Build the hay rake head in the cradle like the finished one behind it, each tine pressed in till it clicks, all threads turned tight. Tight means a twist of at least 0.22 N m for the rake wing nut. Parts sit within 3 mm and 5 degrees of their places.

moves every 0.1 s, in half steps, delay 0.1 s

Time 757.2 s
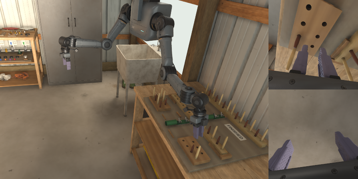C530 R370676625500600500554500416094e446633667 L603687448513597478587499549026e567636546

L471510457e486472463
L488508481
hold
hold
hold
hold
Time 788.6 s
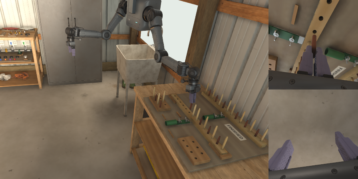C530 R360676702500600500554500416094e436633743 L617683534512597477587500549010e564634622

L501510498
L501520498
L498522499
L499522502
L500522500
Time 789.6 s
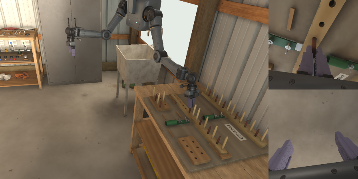C530 R360676702500600500554500416094e436633743 L617694533512597477587500549010e562634621

L496524505
L496522505
L497508503
L499494502
L500490500
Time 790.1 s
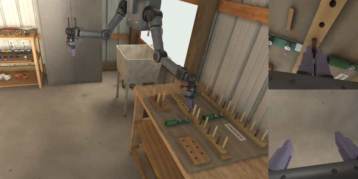C530 R360676701500600500554500416094e436633743 L617694534513596477587500549010e562634621

hold
hold
hold
L501496498
L501500498500500500516
hold
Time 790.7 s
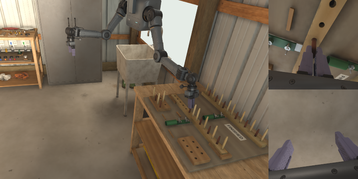C530 R360676702500600500554500416094e436633743 L617694533512597478587500549010e562634620

hold
L500502500
hold
hold
L500496500
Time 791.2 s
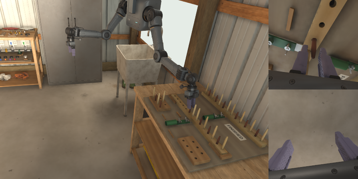C530 R360676702500600500554500416094e436633743 L617695533512597477587500549026e562634620

L500484500
L497470501
L488466510
L472470519
L448480538
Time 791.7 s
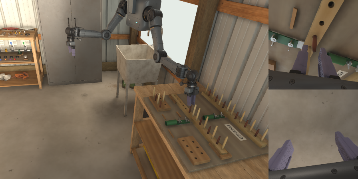C530 R360676701500600500554500416094e436633743 L615688535513597477587500549026e562635622

L428484552
L416486561
L411484563
L411484563
L413484564
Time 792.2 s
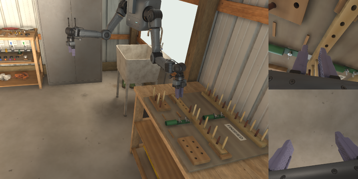C530 R360676701500600500554500416094e436633743 L594683550513596477587500549026e558645641

L415484563
L422486556
L440490542
L462494527
L483496511
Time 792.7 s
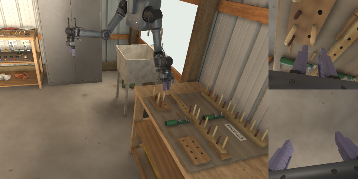C530 R360676702500600500554500416094e436633743 L574679564513597477587500549026e565648659

hold
L498500499
hold
L500502500
L500514500
L500532500
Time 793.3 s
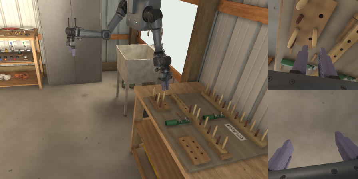C530 R360676702500600500554500416094e436633743 L572679565512597477587500549026e566648661

L499550502
L500558500
L500550500
L500532500500500500474
L502514501
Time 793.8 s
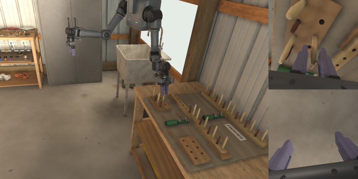C530 R360676702500600500554500416094e436633743 L572691565512597478587500549026e556650662

hold
L500500500
hold
hold
L500498500
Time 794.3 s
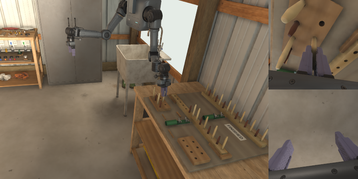C530 R360676701500600500554500416094e436633743 L572693565512597478587500549011e554650663

L500484500
L501466498
L506442496
L514430492e563486479
L539448482500500500500
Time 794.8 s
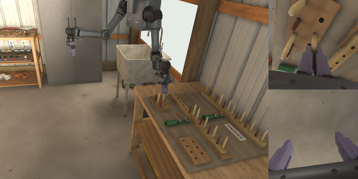C530 R360676702500600500554500416094e436633743 L573686565512597477587500549011e561649662

L563476468
L580494457
L593502451
L602506450
L602506450
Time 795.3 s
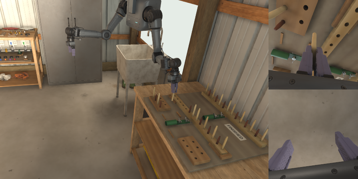C530 R359676702500600500554500416094e436633743 L591679556512597478587501549011e562647649

L589506454
L577506460
L549514476
L526520488
L508518496
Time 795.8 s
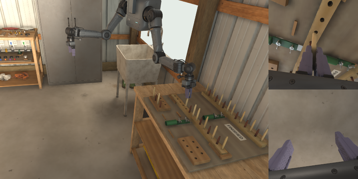C530 R360676701500600500554500416094e436633743 L613681545512597478587501549011e562641632

L503510499
hold
hold
hold
L500504500
L500508500
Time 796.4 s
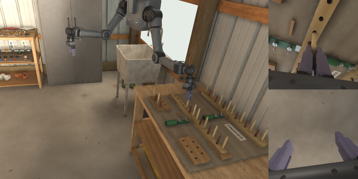C530 R360676701500600500554500416094e436633743 L614684544512597477587500549011e561641631

L500514500
L500520500
L500526500
L500530500
L499530502
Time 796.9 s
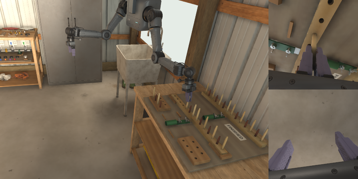C530 R360676702500600500554500416094e436633743 L614689544512597478587500549011e559641631

L499528504
L498526506
L496522505
L497508503
L499494502
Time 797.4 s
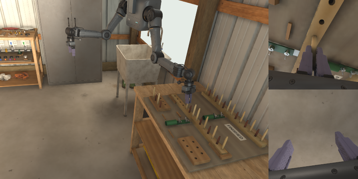C530 R360676701500600500554500416094e436633743 L614691544513596477587500549011e558641631

L499492502
L500490500
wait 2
L500496500
L500500500500500500515
L500502500
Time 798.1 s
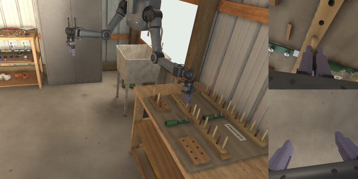C530 R360676701500600500554500416094e436633743 L614691544513597478587500549011e559641631

hold
hold
hold
hold
L500496500
L500482500
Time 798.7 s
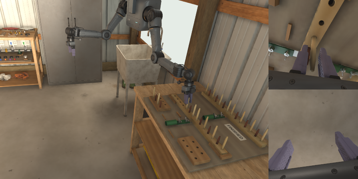C530 R360676702500600500554500416094e436633743 L614691544513597477587500549026e559641631

L500462500
L500442500
L495434502
L473456509
L448486519
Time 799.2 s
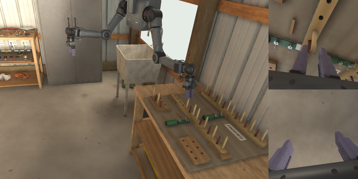C530 R360676701500600500554500416094e436633743 L613680545513597477587500549026e563641632

L419508534
L399516542
L392520544
L390520543
L390520543
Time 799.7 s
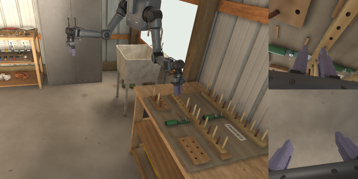C530 R360676702500600500554500416094e436633743 L591680553513597477587500549026e561647647

L390522543
L397520541
L410518537
L438520524
L466522511
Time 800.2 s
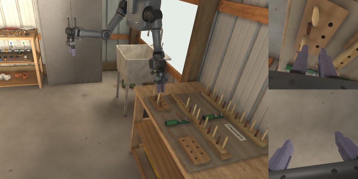C530 R360676702500600500554500416094e436633743 L562686565513596477587500549026e565648661

L486514503
hold
hold
L502518501
L502534501
